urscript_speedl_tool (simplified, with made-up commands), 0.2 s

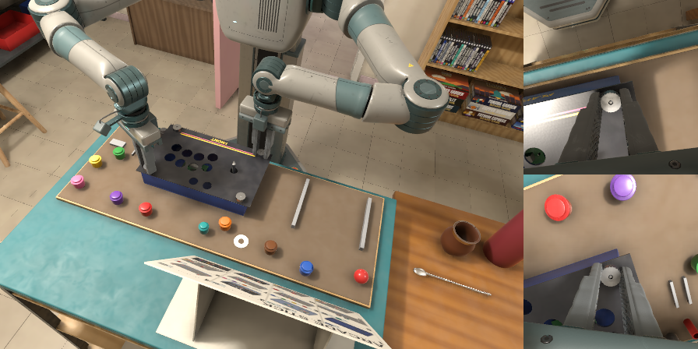R -249 740 621, 0 100 0, -69 0 72, 23. L 59 740 696, 0 100 1, 92 0 -40, 23. Base. Camera 825, 6 77 63, 100 -8 0

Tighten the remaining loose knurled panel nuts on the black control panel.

right: speedl(in_tool([0.001, 0.001, 0.001, 0.00, 0.00, 2.09]), a=5)
right: rq_move(229)
left: speedl(in_tool([0.000, 0.000, 0.000, -0.01, 0.00, 2.08]), a=5)
left: rq_move(225)
set_base([0.000, 0.000, 0.00])
